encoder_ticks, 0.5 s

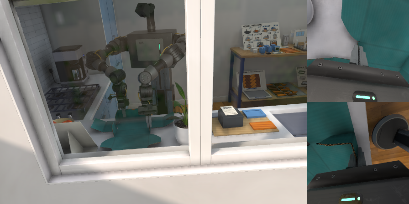R joints 88 11 -110 87 -70 -1 59, 528 -101 41, 0 1 -100, -96 -28 0, 3. L joints 94 3 -125 62 -58 5 -11, 676 127 69, 24 7 -97, 27 -96 0, 3. Torso joints 860. Base. Camera 1764 535 779, -85 -29 -43, -28 96 -9
3047,2179,800,3033,1257,2041,2717,3,3118,2078,629,2749,1388,2104,1925,3,860,0,0,2048

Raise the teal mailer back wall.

3045,2173,798,3023,1254,2041,2723,0,3155,2113,664,2977,1352,1942,2074,5,860,0,0,2048
